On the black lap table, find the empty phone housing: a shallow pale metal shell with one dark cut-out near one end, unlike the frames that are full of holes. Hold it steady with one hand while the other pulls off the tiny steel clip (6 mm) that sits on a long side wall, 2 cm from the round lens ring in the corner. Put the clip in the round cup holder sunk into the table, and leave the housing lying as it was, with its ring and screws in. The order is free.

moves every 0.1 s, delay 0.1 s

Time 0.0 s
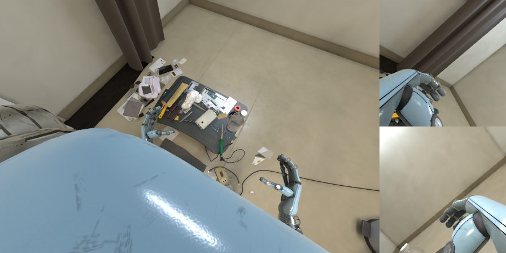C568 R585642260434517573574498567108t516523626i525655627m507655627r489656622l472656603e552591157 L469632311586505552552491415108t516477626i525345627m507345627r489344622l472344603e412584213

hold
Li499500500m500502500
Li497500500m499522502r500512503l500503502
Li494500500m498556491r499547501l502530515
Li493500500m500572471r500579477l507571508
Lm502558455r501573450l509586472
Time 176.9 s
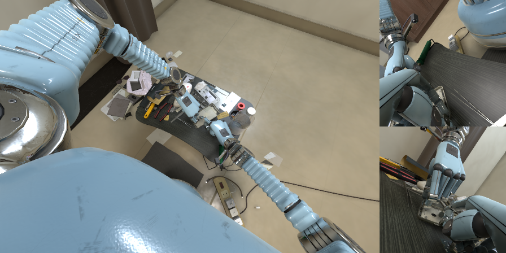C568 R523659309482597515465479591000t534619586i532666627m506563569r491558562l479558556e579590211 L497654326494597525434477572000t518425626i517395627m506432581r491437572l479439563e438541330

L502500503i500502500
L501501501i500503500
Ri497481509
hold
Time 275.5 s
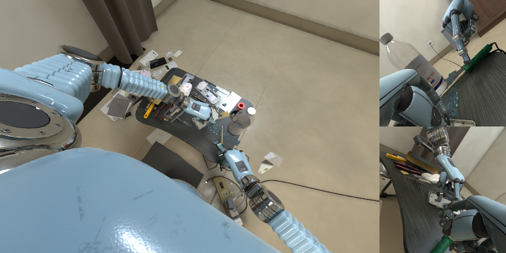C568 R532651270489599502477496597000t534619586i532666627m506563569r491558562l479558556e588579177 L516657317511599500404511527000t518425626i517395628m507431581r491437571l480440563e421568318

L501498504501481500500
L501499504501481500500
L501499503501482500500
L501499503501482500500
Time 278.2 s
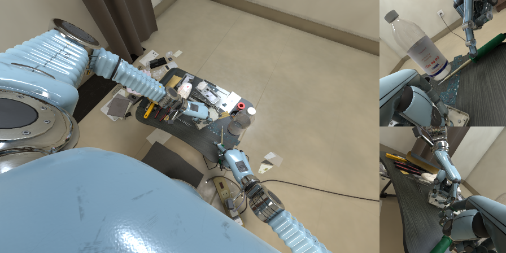C568 R532651270489599502477496597000t534619586i532666627m506563569r491558562l479558556e588579177 L510658318496600499400496505000t518425626i517395628m507431581r491437571l480440563e423558324

L500500499
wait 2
L500502500
L500504500
L500504500
L501503500t499497500i501505500
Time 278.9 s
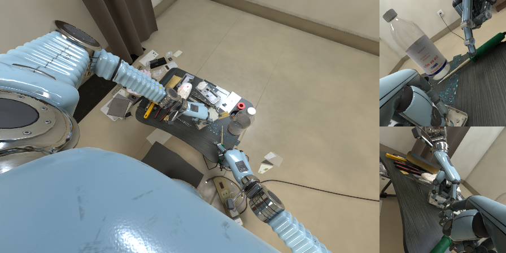C568 R532651271489599502477496597000t534619586i532666627m506563569r491558562l479558556e588579177 L510659318496600499400496505000t518425626i517395628m507431581r491437571l480440563e423559323

L501502501500500501500t499495500
L501501501500500502500i500505500
L501501501500500503500t498501499i500505500
L501502500500500503500t498497499i500505500
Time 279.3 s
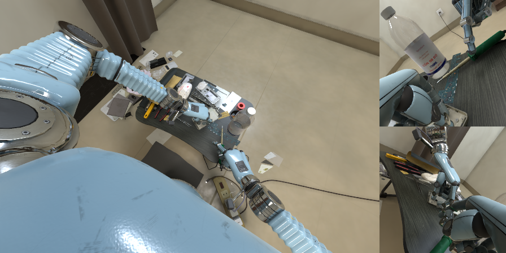C568 R532651271489599502477496597000t534619586i532666627m506563569r491558562l479558556e588579177 L511660318495600499400495506000t518424628i517399628m507429581r491437571l480440563e425559324

Li500505500m500502500
L500502501500500502500t498505501i500505500
L499503501t499497498i502509499m500502499
L499504501t500488495i503517496m500502496r499500497l500500497
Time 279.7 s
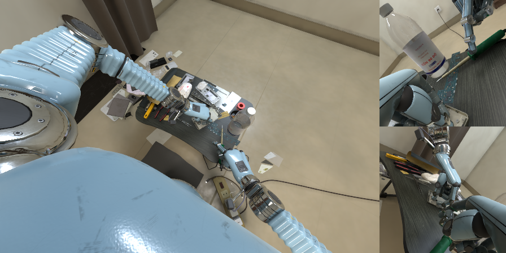C568 R532651271489599502477496597000t534619586i532666627m506563569r491558562l479558556e588579177 L511660318491600499401492506000t517425628i518403627m507430581r491437571l480440563e428557326

L499504500t500480491i504522492r499501496l501500496
L500503499t500483492i503518492m500501496
L499503499t500488495i502513495m501501496r500500496l501500496
Lt500489496i502510496r500500496
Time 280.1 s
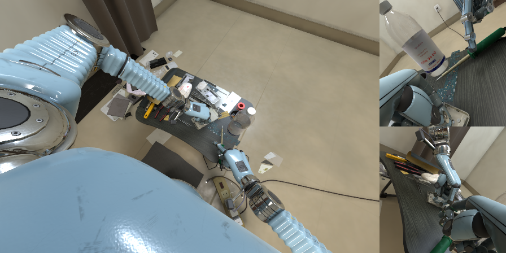C568 R532651271489599502477496597000t534619586i532666627m506563569r491558562l479558556e588579177 L511661318491600499401491505000t517420625i520413625m506430580r490438567l479439559e429557326

Li501511496m501501496r500500496l501500497
Lt500488495i502512495r500500496l500500497
Lt500487494i501513494l500499497
Lt499505501i496494502m500502502r500499509l501500508
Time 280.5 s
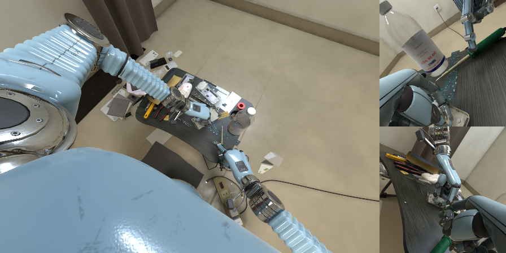C568 R532651271489599502477495597000t534619586i532666627m506563569r491558562l479558556e588579177 L511661318491600499401491506000t517420626i522412626m507429580r491438563l479439555e429557326

hold
hold
L499502500
L499500500
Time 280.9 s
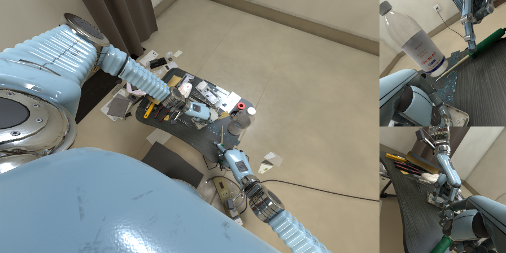C568 R532651271489599502477495597000t534619586i532666627m506563569r491558562l479558556e588579177 L511661318491600499401491506000t517423626i519410626m506431581r491437571l480439563e429557326

L499499499t499504501i499499501
L500497499t499496498i501508497m501500497r500500497l501500497
L500495499t500488495i503517493m501501496r500501496
L500492499t501484491i504520491m501501496l501500496
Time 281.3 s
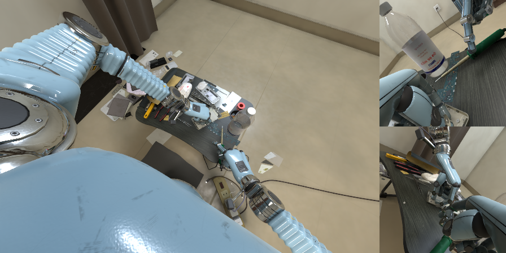C568 R532651270489599502477496597000t534619586i532666627m506563569r491558562l479558556e588579177 L511660318491600499401491506000t518425627i519410626m507431581r491437571l480439562e428556326

L500491499t500484492i503517493m500501496r499500496l501500496
L500491499m500501496r499500496
L500494499m500501496r499500496l501500497
Lm500501496r500500496l500500497
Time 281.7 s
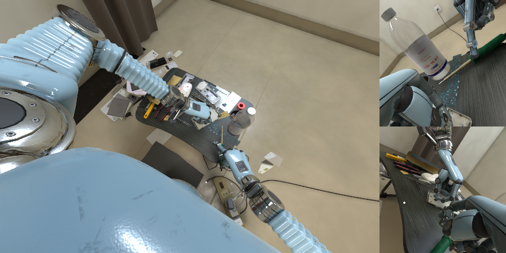C568 R532651270489599502477496597000t534619586i532666627m506563569r491558562l479558556e588579177 L511656317491600499401491505000t517422625i520413625m507431579r491438566l480439557e428553327

Lr500500496l500500497
Lt501487493i503514494m500501496r500500496l500500497
Lt501492496i502509497m500501496r499500496l500499497
Lt500496497i501503499m500501496r499500496l500499497
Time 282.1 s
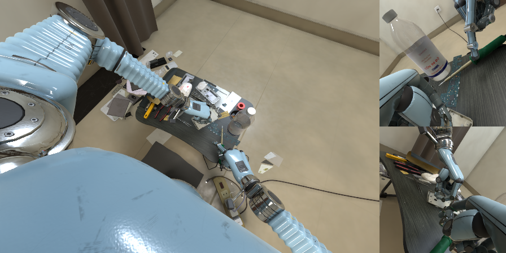C568 R532651270489599502477496597000t534619586i532666627m506563569r491558562l479558556e588579177 L511656317491600499401491506000t517423625i519413625m507431576r491438561l479439554e428552327

Lt500501499i499498501m500501496r500499497l500499497
Lt499505500i496493502m500501496r500499497l500499497
Lt499504501m500500496r500497500l501499500
Lr500498503l501500503
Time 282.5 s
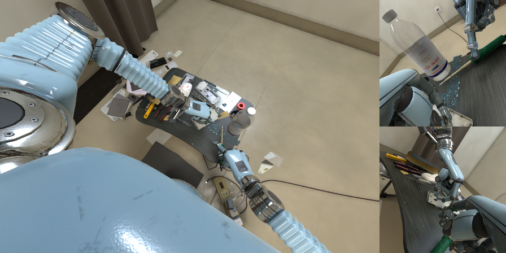C568 R532651271489599502477496597000t534619586i532666627m506563569r491558562l479558556e588579177 L511656317491600499401491506000t517425624i520410626m507432571r491438557l478438550e428552327

Lt500493498i501508497m500500501r500499505l501501505
Lt501485494i503518493l501501503
Lt502483492i504520491m501500500r500499500l501500500
Lt501490496i502511496m500500496r500500497l500499497
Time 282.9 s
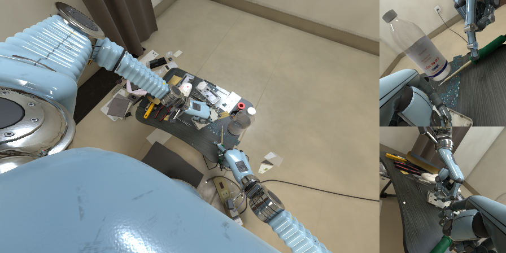C568 R532651271489599502477496597000t534619586i532666627m506563569r491558562l479558556e588579177 L511656317491600499401491506000t516424624i519412625m507432570r491436561l478438554e428552327

Lt500504502i499491503m500499511r500501510l501501509
Lm499500513r500501512
Li497491503
R499499500 Lt500501501m500499504
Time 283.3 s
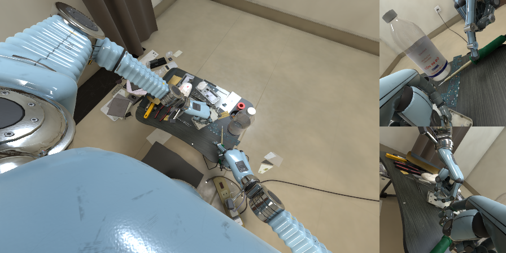C568 R532651271489599502477496597000t534619586i532666627m506563569r491558562l479558556e588579177 L511656317491600499401491506000t516426625i519407627m507432578r491437568l479439561e428552327

R493500503500497500500
R484500507500492500500 Lt500498500r499500500l501500500
R476501511500487500500 Lt500496500
R470503513500484500500 Lt499495500
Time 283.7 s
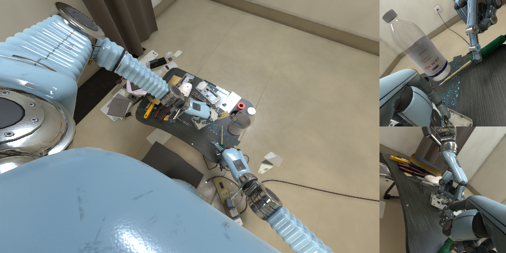C568 R529652272489599501472495596000t534619586i532666627m506563569r491558562l479558556e589580181 L511656317491600499401491506000t516427626i518403629m507431581r491437571l479439563e428552328

R467507514500483500500
R467512513500484500500 Lt499495499
R473515510500488501500
R482516506500492501500
